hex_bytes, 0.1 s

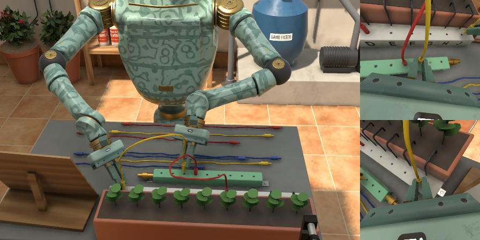R -213 919 989, 45 71 -55, -77 0 -63, 11. L -15 923 1075, -25 70 -67, -94 0 35, 12. Base. Camera 993, -2 57 82, 100 3 0

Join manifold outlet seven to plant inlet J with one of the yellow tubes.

7E780381C800800800FDD7E7801819800800800FFF800800800
